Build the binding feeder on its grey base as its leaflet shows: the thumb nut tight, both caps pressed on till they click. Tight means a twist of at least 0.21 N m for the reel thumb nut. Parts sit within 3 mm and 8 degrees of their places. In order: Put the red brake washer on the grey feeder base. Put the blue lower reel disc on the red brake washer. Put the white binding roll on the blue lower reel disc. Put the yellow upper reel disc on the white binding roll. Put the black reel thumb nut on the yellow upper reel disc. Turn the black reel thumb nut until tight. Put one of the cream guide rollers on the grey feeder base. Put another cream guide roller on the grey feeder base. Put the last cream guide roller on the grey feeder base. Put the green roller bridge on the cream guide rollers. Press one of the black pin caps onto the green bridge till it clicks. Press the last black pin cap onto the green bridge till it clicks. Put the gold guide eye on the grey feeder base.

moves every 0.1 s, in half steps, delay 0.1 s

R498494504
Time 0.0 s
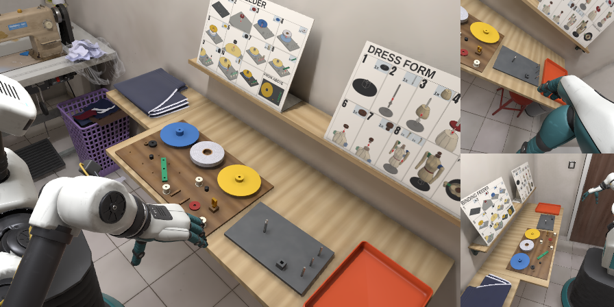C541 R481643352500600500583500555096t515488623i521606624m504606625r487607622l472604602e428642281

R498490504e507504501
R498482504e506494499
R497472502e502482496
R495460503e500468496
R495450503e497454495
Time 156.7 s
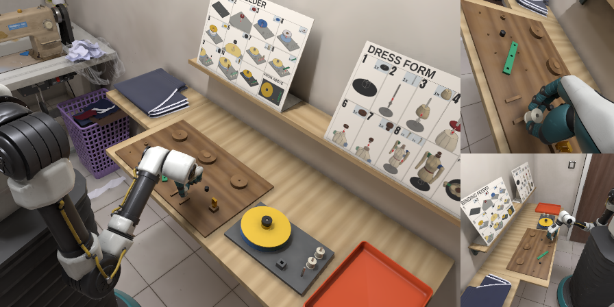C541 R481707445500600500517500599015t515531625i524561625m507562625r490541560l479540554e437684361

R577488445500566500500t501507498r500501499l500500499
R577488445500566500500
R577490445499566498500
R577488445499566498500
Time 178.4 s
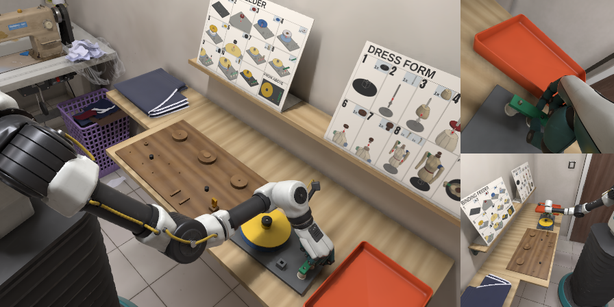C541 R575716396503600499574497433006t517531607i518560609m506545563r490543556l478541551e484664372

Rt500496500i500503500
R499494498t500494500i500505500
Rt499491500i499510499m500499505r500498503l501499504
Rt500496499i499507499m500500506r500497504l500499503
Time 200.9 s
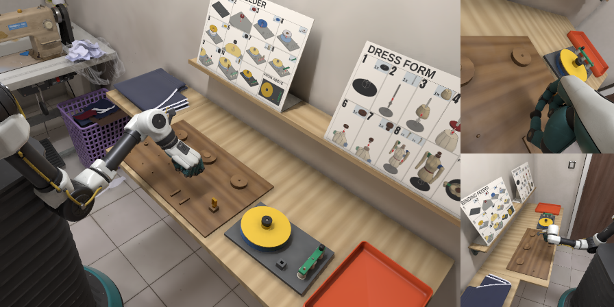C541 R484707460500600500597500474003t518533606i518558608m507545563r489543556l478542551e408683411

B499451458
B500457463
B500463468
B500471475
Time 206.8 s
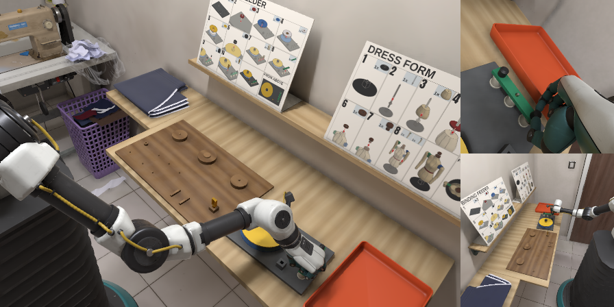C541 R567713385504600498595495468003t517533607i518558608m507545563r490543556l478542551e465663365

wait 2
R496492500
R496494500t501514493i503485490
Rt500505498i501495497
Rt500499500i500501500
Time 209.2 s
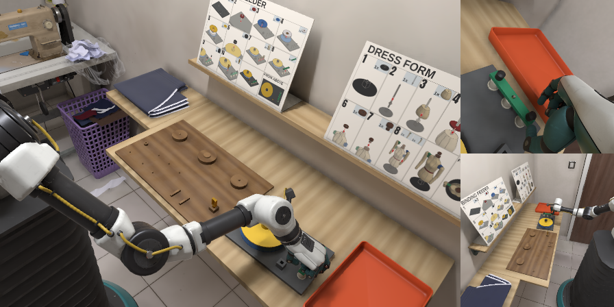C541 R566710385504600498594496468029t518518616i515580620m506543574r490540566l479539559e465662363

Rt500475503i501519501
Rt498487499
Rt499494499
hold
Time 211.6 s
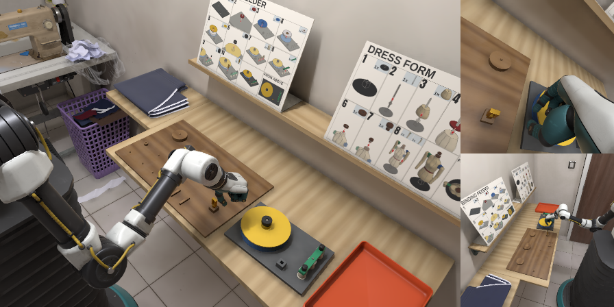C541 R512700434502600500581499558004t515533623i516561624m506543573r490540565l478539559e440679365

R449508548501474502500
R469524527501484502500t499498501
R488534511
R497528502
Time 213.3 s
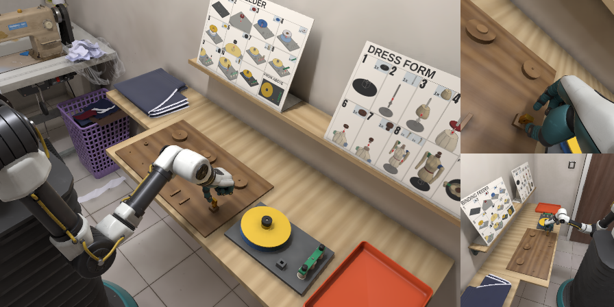C541 R503706442500600500571500570013t515527625i516566625m506543575r490540566l478539560e432683373

R498532501
R498530501t500507500i499497501
R498520501
R497508502t500506500i500495500
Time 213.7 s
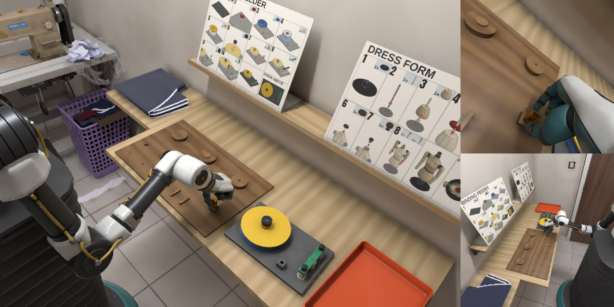C541 R504712442500600500572500569009t515530625i515566626m506543575r490540566l478539560e430683373

Rt500506500i501492500
Rt500505500
Rt500506500i501493500
Rt500506499i501492499
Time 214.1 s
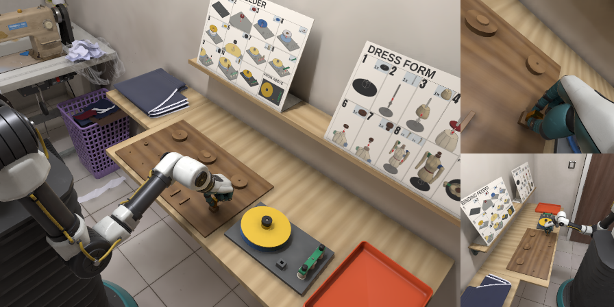C541 R503713442500600500572500569000t515537625i516558626m506543575r490540566l478539560e429683373

R500498500t501503498i501495498
Rt501507497i501491497m500500498r500500498l501500498
Rt501512496i502489496m500500497r500500497
Ri502490496m500500497r500500497l501500497
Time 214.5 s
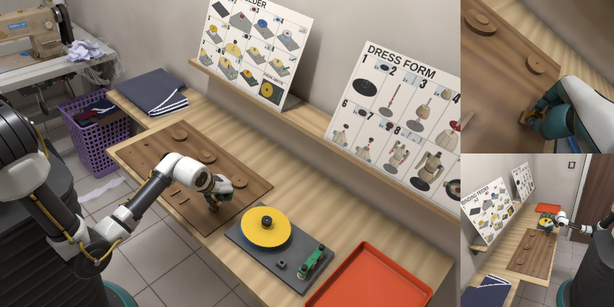C541 R504713442500600500572500569000t515538624i516556626m506543574r490540565l479539559e429683373

R497494502t501506498i501495498m500500497r500500497
R497482502m500500497r500500497l500500498
R500466500m500500497r500500497l500500498
R508444491m500500497r500501498l500501498
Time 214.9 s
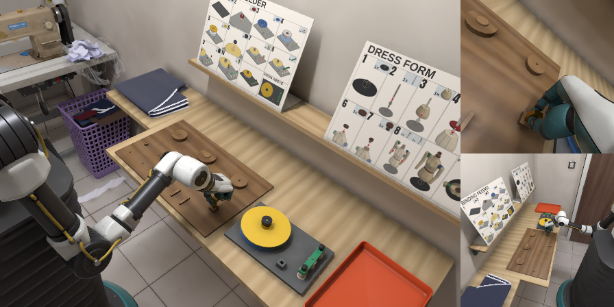C541 R503711442500600500572500569000t515538624i516556626m506544570r490540561l479539556e429683373

R521432476
R544448452500498500500
R566472430502496499500
R579490416i501493498
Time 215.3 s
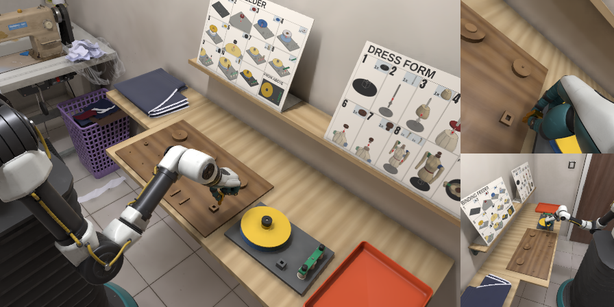C541 R509701436500600500572500570000t515538624i516556626m506544567r490541560l479540554e438680367

R582492414502498499500i501494498
R580492415502498499500t501507498i501493498r500501499l500500499
R579492416502496499500t501506498m500501499
R579492416t501507498i501492498
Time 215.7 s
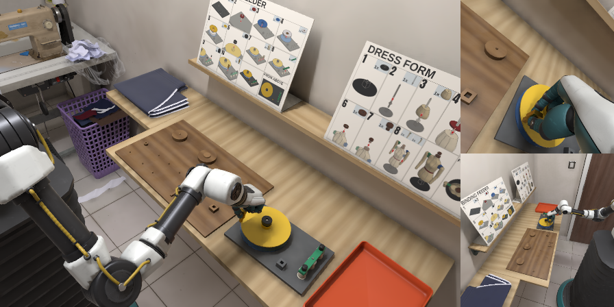C541 R526701420501600501570499571000t515538624i516556626m506544567r490541559l479540554e453667346

R580492415502498499500t501508498i501491497m500501498r500501499l500501499
R580492415503498498500t501510497i502490496m500500498r499501498l500501498
R579494416t501511497i502489496m500500497
R574500423501498497500t501513496i502489496r500500498
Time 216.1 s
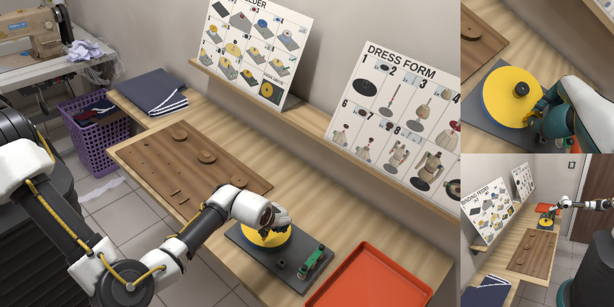C541 R542700404501600503569497573000t515538624i516555626m506545565r490543558l478541552e463650334

R561510438501498497500
R536524461t502512496r500501499
R513532483t502511496l500501499
R497524499
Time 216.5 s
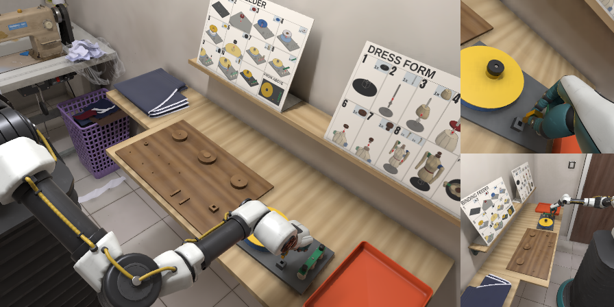C541 R553703393502600504568496573000t515539624i516556626m507545563r490543556l478541551e466645334

R497508502t501507497i501492497
Rt501505498i501495498m500500501r500499501l501499501
Rm500500502r500499502l501499502
Rr500499502l501499502
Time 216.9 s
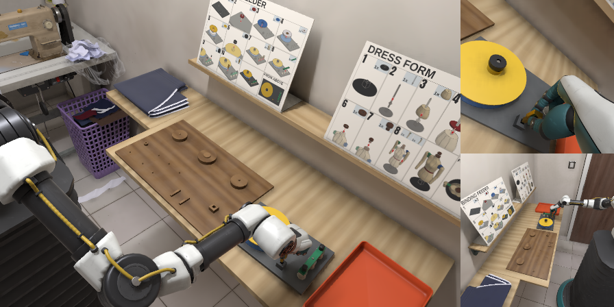C541 R552706393502600503568496573000t515538624i516556626m507545564r490543557l478541551e466648335

R498498501m500499502
R497500499502504496500
R495500499
R495500499
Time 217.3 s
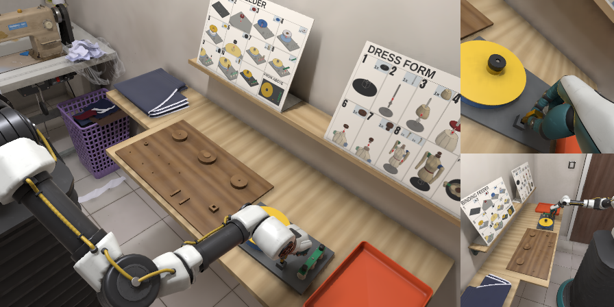C541 R553706393503600504569495572000t515538624i517556626m507544566r490542558l479541553e465648335

R497502499
R498504501
R498504501
R498504501
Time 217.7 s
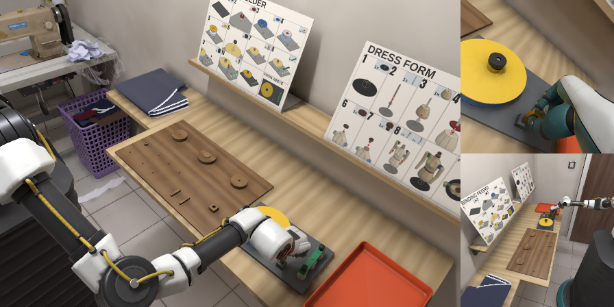C541 R552707393504600504569494572000t515538624i517556626m507544566r490542558l479541553e465648334

R498504501
hold
hold
hold
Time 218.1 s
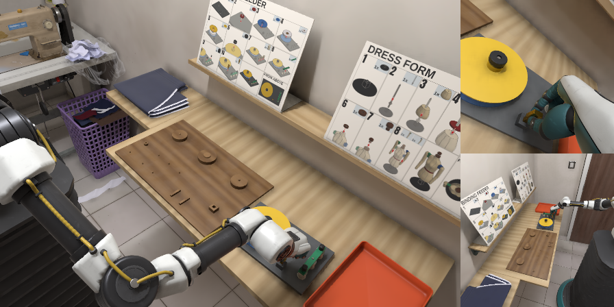C541 R552709393504600504569494572000t515538624i517556626m507544566r490542558l479541553e464649335

R497504502
R497510502
R497514502
R498510501t501504499i500495499r500500501l500500501
Rt500501500i500498500
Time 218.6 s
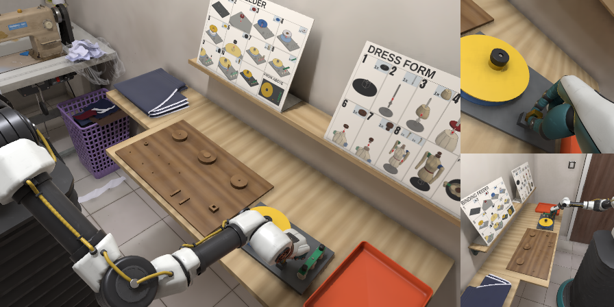C541 R552711393504600504569494572000t515538624i517556626m507544566r490542558l479541553e464651336

Rt500499500i500501500r500500499l500500499
Rt500497500i500503500r500500499l500500499
Rt500495500i500505500
Rt500490500i499510499m500500502r500500502l501499502
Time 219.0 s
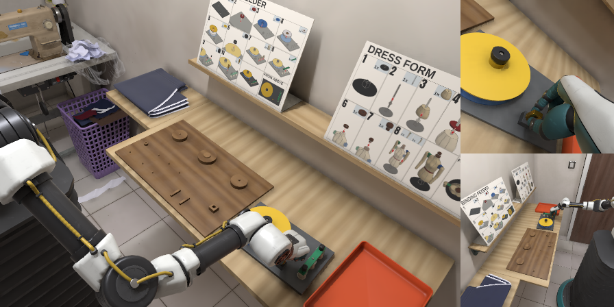C541 R552712393504600504569494572000t515536624i516558626m507544566r490542558l478541553e464651337

Rt500492500i499508499m500501504r500500504l501498503
Ri499505500l501499505
Ri499501500m500501503
R497482502r500500502l500500503
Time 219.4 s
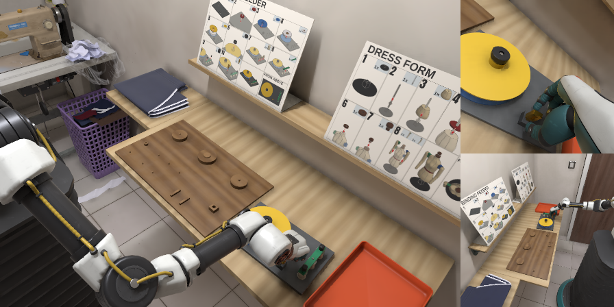C541 R552712393504600504569494572012t515528624i516566625m507544569r490542561l479539555e464651337

R497458502m500500502r500500502
R497426499t500488500i500511500l500500502
R499400498t500480500i500520500m500500502r500499501
R497396499r500499501
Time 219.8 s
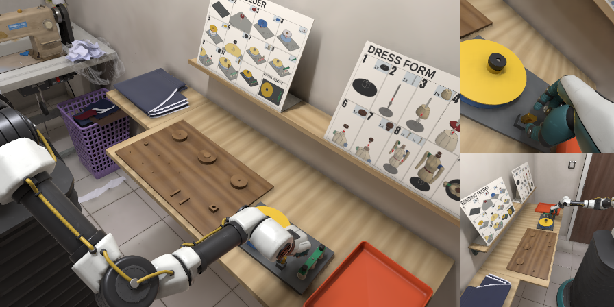C541 R552705393504600504569494572017t515525624i515569625m507545572r490542564l479539559e465647333

R497410502i500509500m500499502
R497440502r500499501
R497468502
Rr500499501
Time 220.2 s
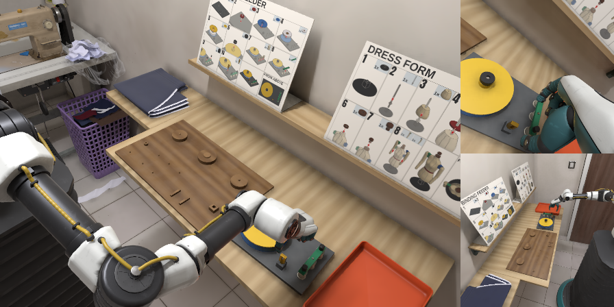C541 R552689393504600504569494572042t515507624i515586625m507544574r490541565l479539560e470630326

hold
R498496501
hold
hold
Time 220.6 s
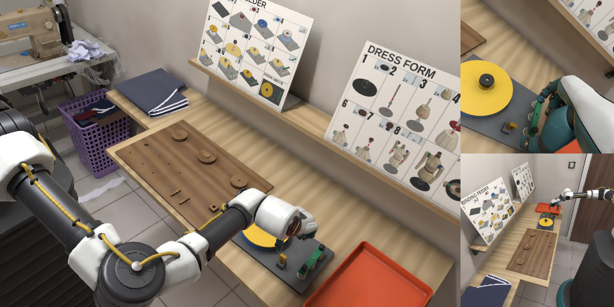C541 R552688393504600504569494572043t515507624i515586625m507544574r490540566l479539560e470628326

hold
hold
hold
hold
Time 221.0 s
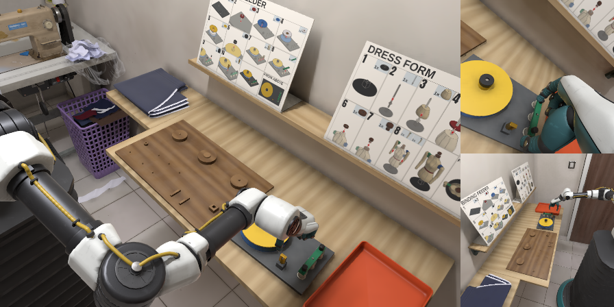C541 R552688393504600504569494572043t515507624i515586625m507544574r490540566l479539560e470628326

hold
hold
hold
hold
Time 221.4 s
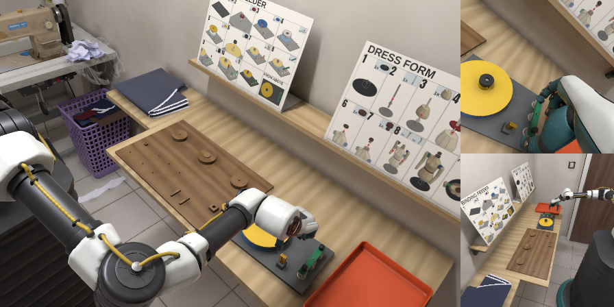C541 R552688393504600504569494572043t515507624i515586625m507544574r490540566l479539560e470628326

done
